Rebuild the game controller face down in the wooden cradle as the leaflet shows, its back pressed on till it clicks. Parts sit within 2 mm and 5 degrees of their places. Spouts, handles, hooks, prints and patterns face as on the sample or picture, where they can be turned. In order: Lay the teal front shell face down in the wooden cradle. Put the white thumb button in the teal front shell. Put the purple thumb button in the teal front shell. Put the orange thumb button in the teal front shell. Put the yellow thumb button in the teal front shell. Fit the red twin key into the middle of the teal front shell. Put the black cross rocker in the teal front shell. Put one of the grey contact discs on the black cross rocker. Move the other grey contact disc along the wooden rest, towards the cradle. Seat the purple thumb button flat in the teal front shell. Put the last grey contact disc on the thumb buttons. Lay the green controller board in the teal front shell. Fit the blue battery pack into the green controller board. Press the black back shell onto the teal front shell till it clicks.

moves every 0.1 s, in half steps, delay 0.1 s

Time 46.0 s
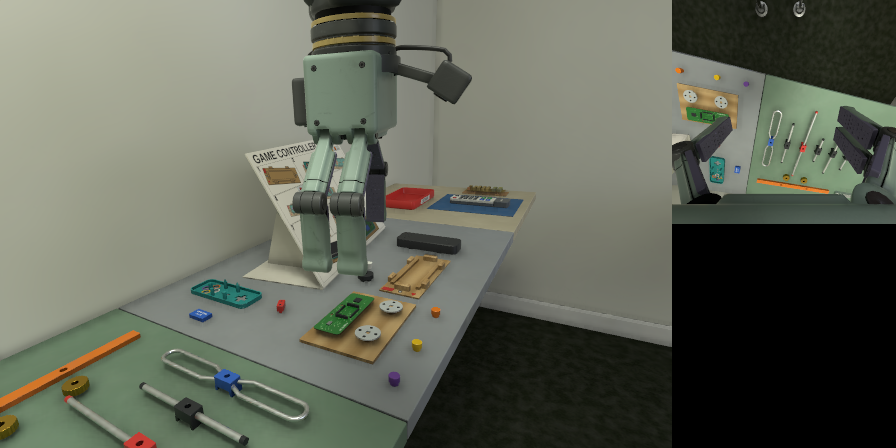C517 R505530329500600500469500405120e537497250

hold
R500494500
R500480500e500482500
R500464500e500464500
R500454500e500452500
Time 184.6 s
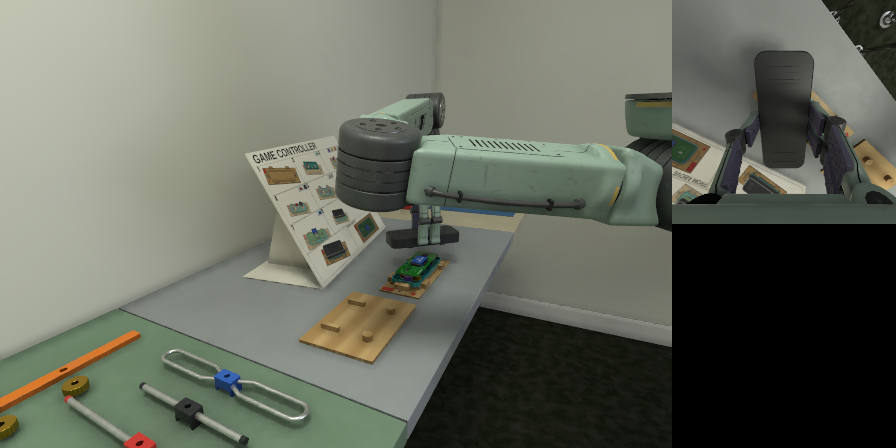C517 R543567448500600500527500404057e512518364

R487502461500412500500
R484504457500418500500
R489510465500444500500
R493514477498472499500
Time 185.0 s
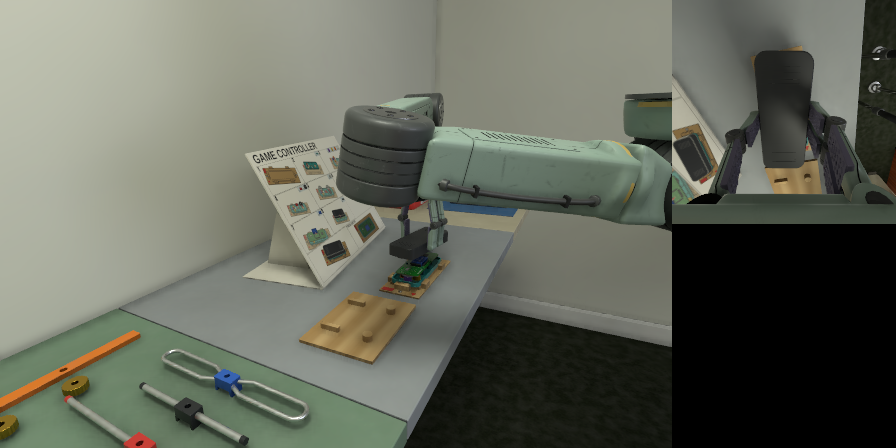C517 R540567440500600500578500438057e513514354

R496512491498492499500
hold
hold
hold
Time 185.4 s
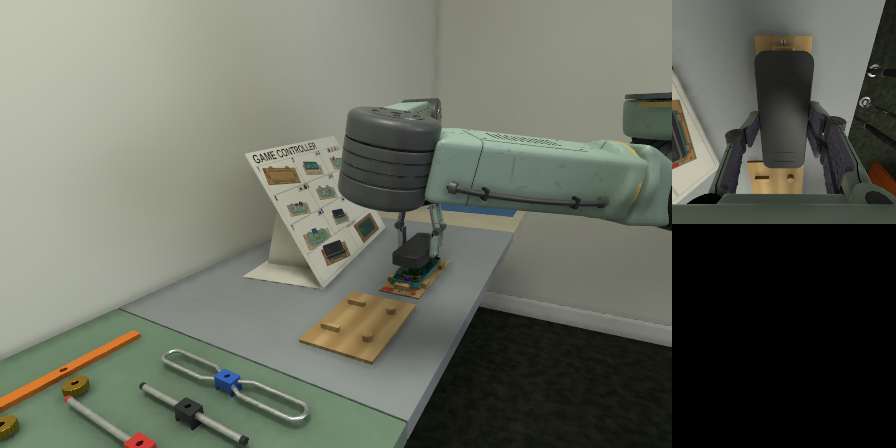C517 R539569437500600500586500448057e514515351

hold
R498520499
R498538499
R498540499
R500528500502500501500
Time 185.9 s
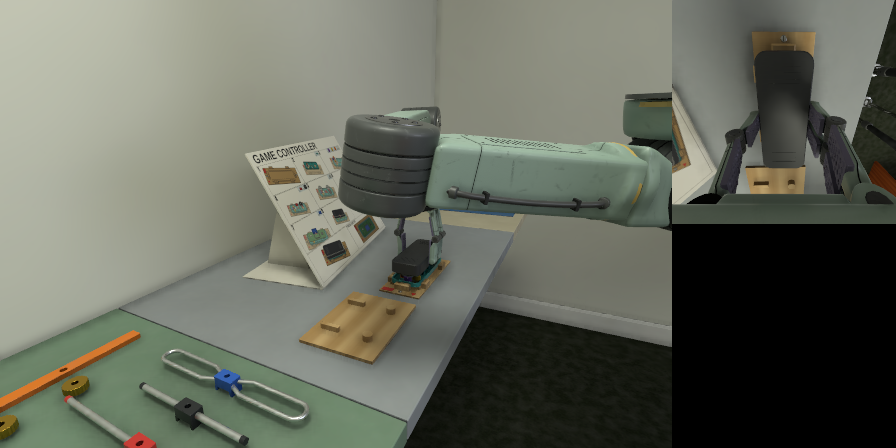C517 R539574437500600499586500448057e513516351

R500518500
R500512500
R500516500
R500518500
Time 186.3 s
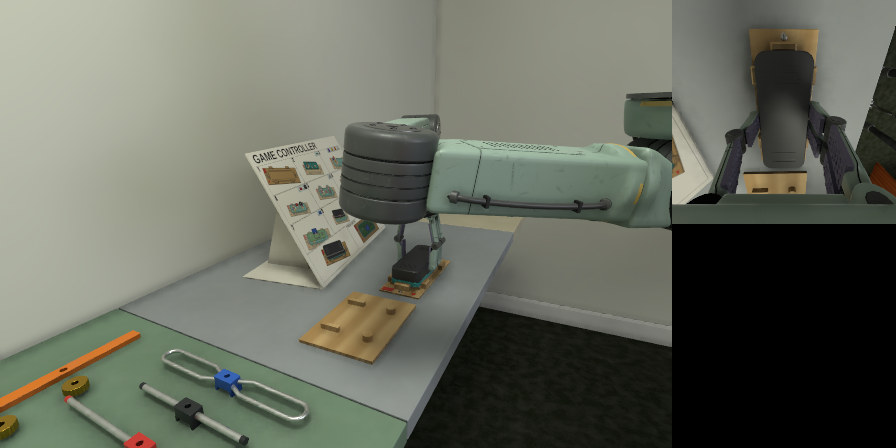C517 R539576437500600500586500448057e513518351

hold
hold
R500522500
R500526500
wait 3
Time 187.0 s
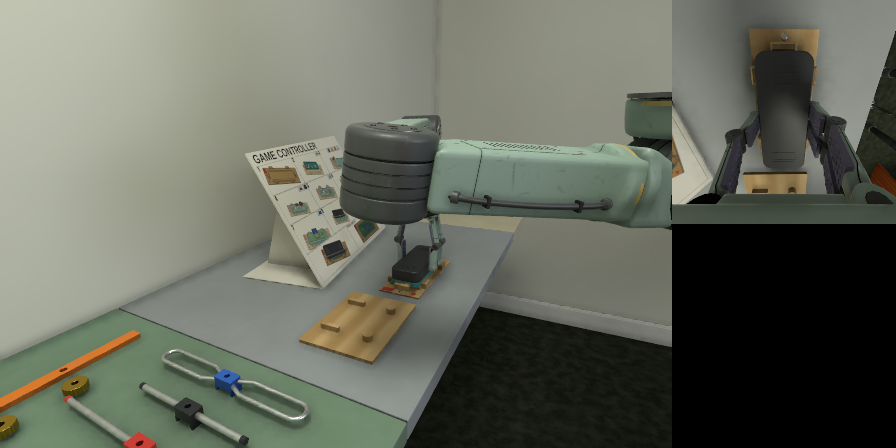C517 R539577437500600500586500448057e513518351

R500512500
R500504500
R500502500
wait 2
R500502500500500500511
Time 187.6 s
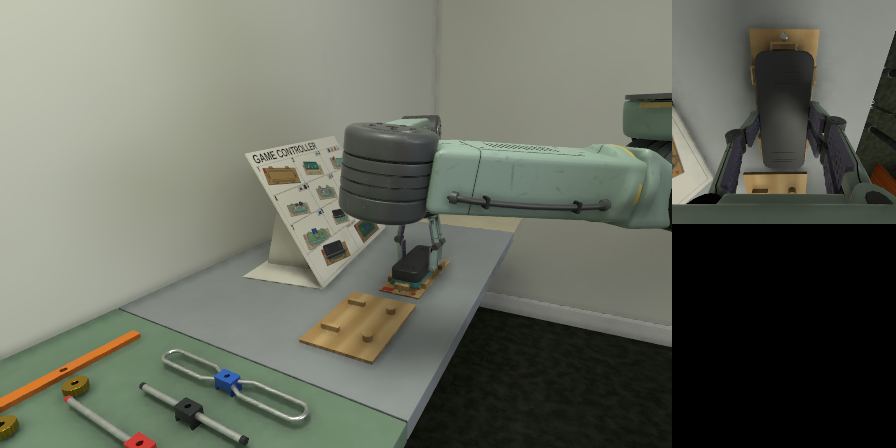C517 R539577437500600500586500448057e513518350

hold
hold
hold
R500484500e500498500
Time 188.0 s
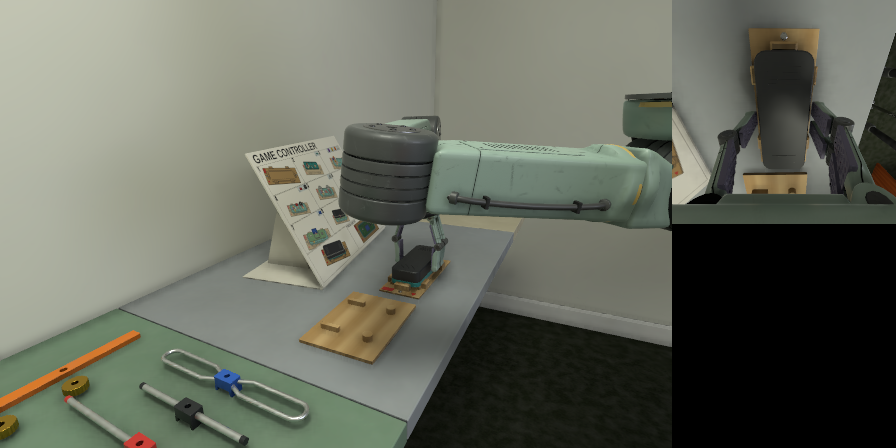C517 R539577437500600500586500448068e513518350

R500458500e502484504
R500430500e503472502
R500408500
R500410500
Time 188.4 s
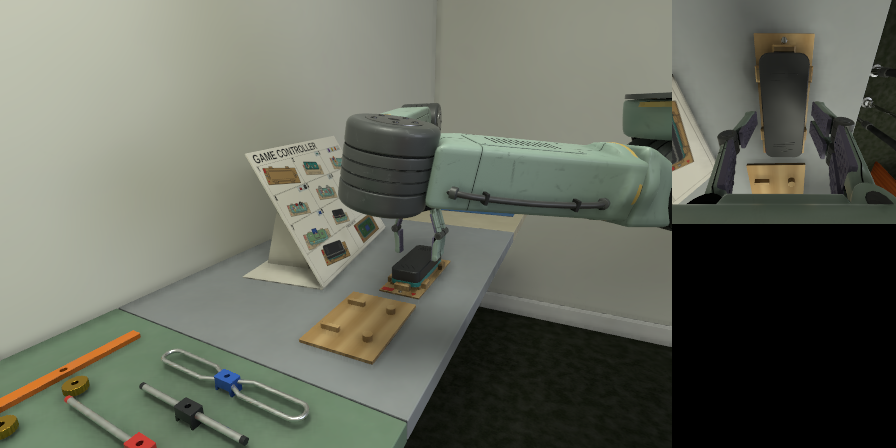C517 R539569437500600500586500448068e513515351

R500432500
R500462500
hold
hold
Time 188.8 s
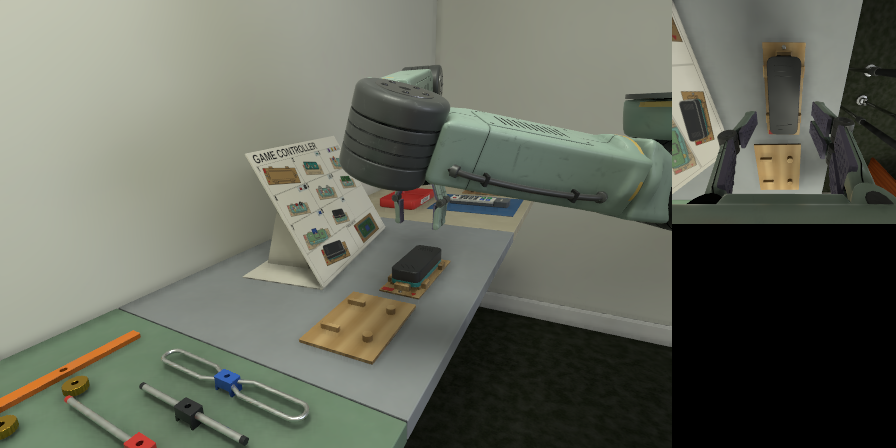C517 R539555437500600500586500448068e515508351

hold
hold
hold
hold
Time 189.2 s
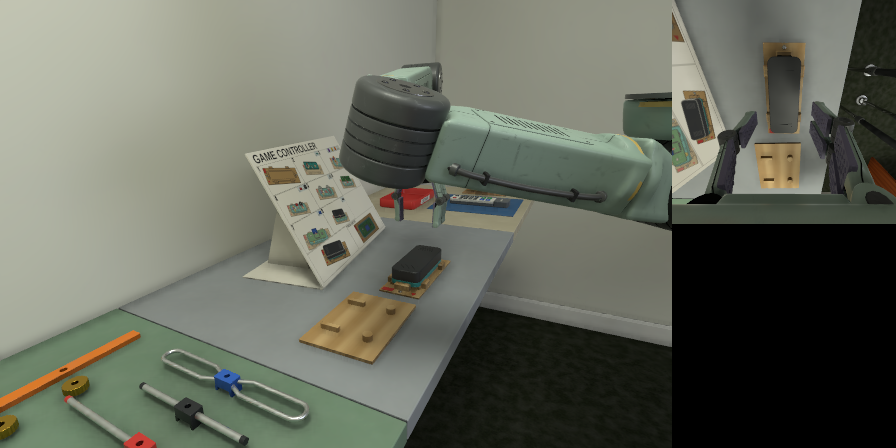C517 R539554437500600500586500448068e515508351

hold
hold
hold
hold
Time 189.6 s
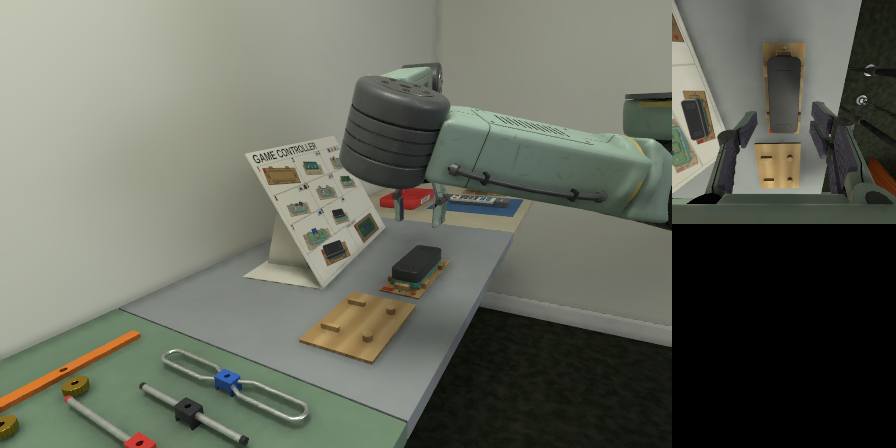C517 R539554437500600500586500448068e515508351

done
